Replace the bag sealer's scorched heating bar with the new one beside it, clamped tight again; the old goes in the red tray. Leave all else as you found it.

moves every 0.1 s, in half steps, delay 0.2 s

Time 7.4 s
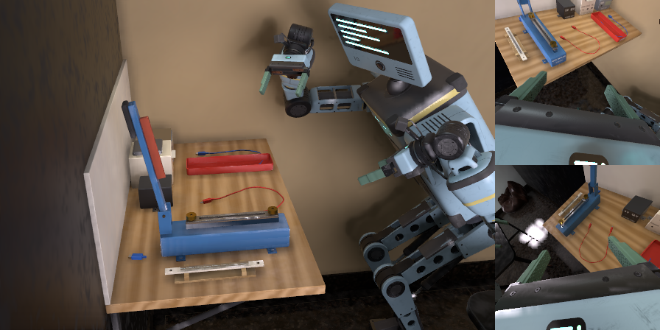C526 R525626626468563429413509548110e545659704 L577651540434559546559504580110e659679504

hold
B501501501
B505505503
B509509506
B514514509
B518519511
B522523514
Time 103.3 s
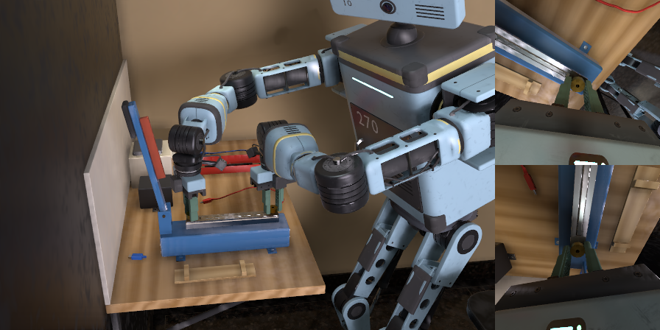C526 R462681543500600500523500403025e494619613 L516683549500600499597500523024e546624479

R498502501500612500500 L500502500500612500500
R499502503500604500500 L500502500500604500500
R499502503500574500500 L500502500500574500500
R499502503500538500500 L500502500500538500500
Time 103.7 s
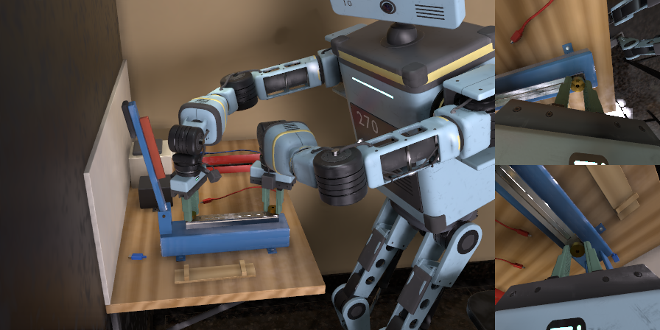C526 R462682543501600499445500416025e494620613 L516683549500600499584500445024e545620479

R499502503500514500500 L502502499500514500500
hold
hold
R499502503502454499510 L500502500500454500510
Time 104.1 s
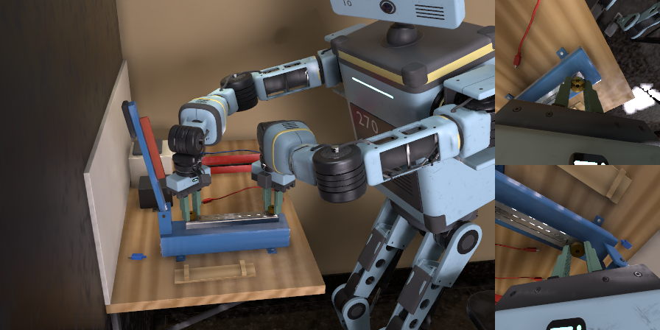C526 R462682543501600499431500427025e495621613 L516683549500600499573500431024e545619479

R499502503502408499507 L500502500500406500509
R500502500500388500500 L500502500500388500500
R500498500498388501500 L500500500500388500500
R500500500500388500500 L500500500500388500500
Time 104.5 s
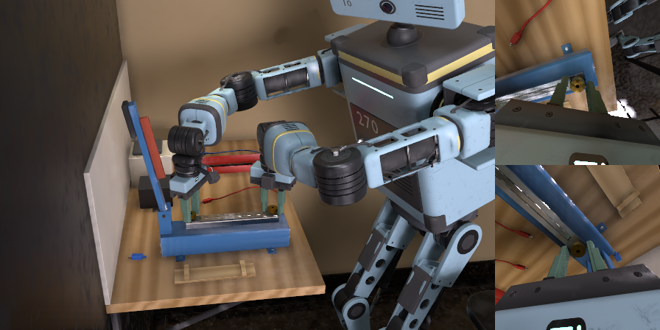C526 R462682543501600500479500402032e494620613 L516683549500600499598500479033e546622479

R500500500500388500500 L500500500500388500500
R500500500500390500500 L500500500500390500500
R500500500500396500500 L500498500500396500500
R500500500500426500500 L500500500500428500500
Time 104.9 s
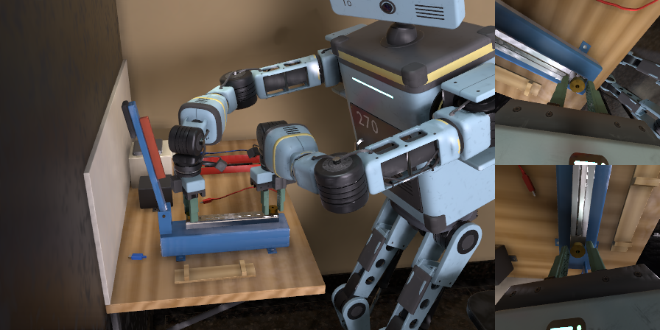C526 R462682543500600500558500419032e494618613 L516683549500600499581501558033e547626479

R499498498500470500467 L498498501500470500467
R500498500500532500500 L500500500500532500500
R500500500500584500500 L501500502500584500500
R500500500500608500500 L500500500500608500500
